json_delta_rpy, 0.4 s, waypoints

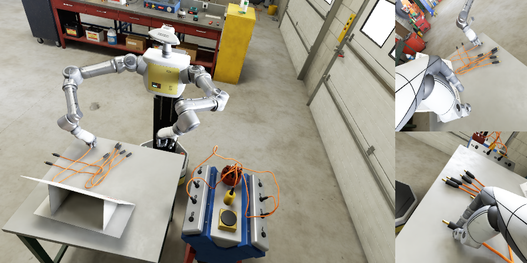R 556 -351 21, -17 2 -98, 16 99 -1, 0, tips 17 40 133, 17 60 135, 7 48 68, -11 46 60. L 738 167 346, -3 3 -100, -1 100 3, 15, tips 15 -28 134, 16 -73 135, 7 -47 80, -11 -44 71. Base. Camera 1546 320 1200, -75 -1 -66, -14 98 14

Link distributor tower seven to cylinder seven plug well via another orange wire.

{"right": {"position": {"x": 0.0, "y": 0.0, "z": 28.0}, "thumb": {"thumb_x": 3.4, "thumb_y": 32.3, "thumb_z": -16.4}, "index": {"index_x": 6.6, "index_y": -31.4, "index_z": -17.6}, "middle": {"middle_x": 0.0, "middle_y": -0.5, "middle_z": 0.1}, "ring": {"ring_x": 0.0, "ring_y": 0.7, "ring_z": -0.2}}, "left": {"position": {"x": 0.1, "y": 0.3, "z": -0.1}, "thumb": {"thumb_x": -0.3, "thumb_y": 0.6, "thumb_z": -0.1}, "index": {"index_x": -0.2, "index_y": 0.4, "index_z": 0.0}, "middle": {"middle_x": -0.1, "middle_y": -0.1, "middle_z": 0.2}, "ring": {"ring_x": 0.0, "ring_y": -0.3, "ring_z": -0.7}}, "base": {"forward": 0.0, "left": -0.1, "turn_left": 0.0}}
